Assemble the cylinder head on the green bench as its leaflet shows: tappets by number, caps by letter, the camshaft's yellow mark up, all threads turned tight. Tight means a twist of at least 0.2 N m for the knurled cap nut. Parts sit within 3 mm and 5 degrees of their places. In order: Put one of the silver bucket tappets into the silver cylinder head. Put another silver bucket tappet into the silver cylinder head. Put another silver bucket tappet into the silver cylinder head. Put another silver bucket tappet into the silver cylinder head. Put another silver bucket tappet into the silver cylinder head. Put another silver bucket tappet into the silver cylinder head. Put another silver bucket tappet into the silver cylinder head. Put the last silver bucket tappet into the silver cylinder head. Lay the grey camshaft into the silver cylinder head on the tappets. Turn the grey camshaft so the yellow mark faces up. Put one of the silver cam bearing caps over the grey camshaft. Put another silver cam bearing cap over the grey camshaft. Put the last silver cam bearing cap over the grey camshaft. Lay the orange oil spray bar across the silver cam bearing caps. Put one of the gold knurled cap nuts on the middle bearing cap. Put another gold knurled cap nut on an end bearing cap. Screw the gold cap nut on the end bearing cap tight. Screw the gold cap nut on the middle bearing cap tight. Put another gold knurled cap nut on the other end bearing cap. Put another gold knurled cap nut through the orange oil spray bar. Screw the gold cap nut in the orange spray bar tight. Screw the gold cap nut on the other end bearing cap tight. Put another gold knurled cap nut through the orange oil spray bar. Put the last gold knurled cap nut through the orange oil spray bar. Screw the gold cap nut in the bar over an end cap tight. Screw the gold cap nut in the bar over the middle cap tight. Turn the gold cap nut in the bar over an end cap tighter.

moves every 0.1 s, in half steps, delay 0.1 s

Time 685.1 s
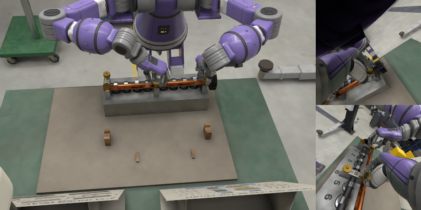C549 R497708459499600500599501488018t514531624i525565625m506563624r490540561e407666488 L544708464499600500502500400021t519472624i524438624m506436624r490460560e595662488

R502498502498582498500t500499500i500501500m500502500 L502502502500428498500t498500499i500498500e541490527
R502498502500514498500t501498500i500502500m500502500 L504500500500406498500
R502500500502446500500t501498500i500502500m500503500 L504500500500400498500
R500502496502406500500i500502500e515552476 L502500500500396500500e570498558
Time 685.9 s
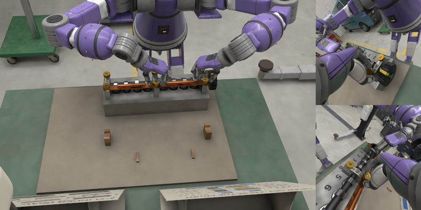C549 R497708459500600500596500530026t515527624i525568626m506567625r490540563e410670485 L544708464501600501595500470024t517474624i524435624m506433624r490460561e613658505

R502498500500388500500 L502500502498388500500t500501500r500500501
R502500500500396500500t501504501i500494500m501496501 L500498502498396502500t498497500i500501501m500503501r500500505
R502502500500404502500t501504500i500494500m500495500e583496464 L498498502498404502500m500499501e517472548
R502500500500412502500t500505500i500494500m500494500 L498498502498414502500i500502501e507480528
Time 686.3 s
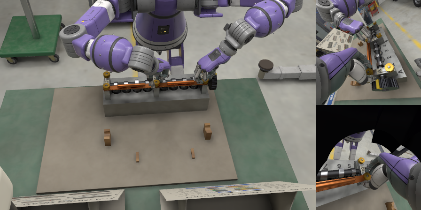C549 R497708459501600500548499588024t515527625i524566626m507567626r490540566e427673475 L544708465500600501589500545023t516472624i524435625m507433626r490460564e622656520

R500498500500458502500t500502499i500498499m500499499e534474489 L498498502498460500500t500497500i500503500e508506510
R498500498500526502500t500506498i499496498m500497498r500500499 L500500498498526500500i499501500m500504499e508544490
R496500498498576502500t501510497i499494498m500496498r500500497 L502502498500574498500t500494498i499502499m500507498r500500497e501560472
R496500500500600502500 L502502498500598500500t501491497i499504498m500508497e489558454
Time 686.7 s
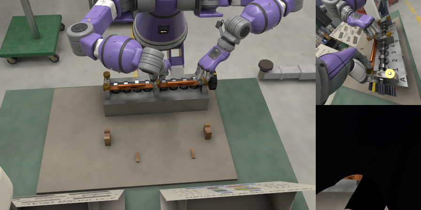C549 R498708459500600500537500593019t514531624i524566625m507565625r490540565e433670472 L544708465500600500584500554020t516469624i524437626m507433625r490460566e623657522

R498500500500604500500m499495498r500500497 L500500498500602502500t500492497m500506498r500500497
R498500500502572498500t503509498r500500497 L498500500500572502500t499491498i499505499r500500497
R498498500500530498500 L498500500500530500500
Rr500501497 Li500503499r500500497
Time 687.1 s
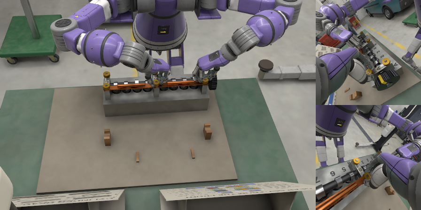C549 R497708459500600500581500558018t514531624i524565625m506563625r490540561e418670479 L544708465499600500600501500018t516470624i523439625m507435625r490460562e620665513

R500498500500502500500t503505499i499495499m500498500r500501497 Lt499489497i500502499r500500497
L498500500
Rr500501498 Lt499490497r500499497
hold
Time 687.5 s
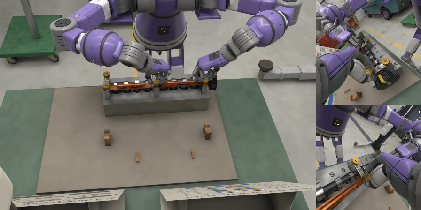C549 R497708459500600500582500557018t515531624i524565626m506564625r490541558e418670480 L544708465500600500600500500018t516469624i524438625m507435625r490460558e620665513

R498500500500524500500 L498500500500526500500
R498502502500570500500 L498500500500570500500r500499499
R498500502500602500500 L498500498500600500500e446504430
R498500502500610500500t502507498r500501499 L496500498500610500500
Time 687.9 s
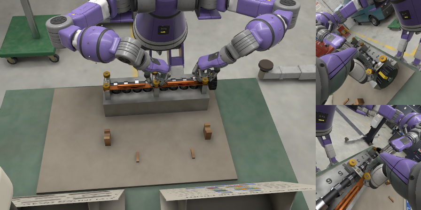C549 R497708459500600500596501529018t515530624i524565626m506563625r490542557e413669482 L544708465500600500595500469018t516469624i524438624m507435625r490458556e617666508

R498500502500604500500t501505499i499497499 L496500500500606500500
R500500502500600498500t500501500i500499500m500499500r500499500 L494500500500602500500e430496438
R500500502498588498500t500499500i500501500m500501500r500499501 L494500500500598498500t498492498i500501500m500502500r500499500
R500498502498528498500t501499500i500502500m500502500 L494500500500598498500t499497499m500501500e433484454
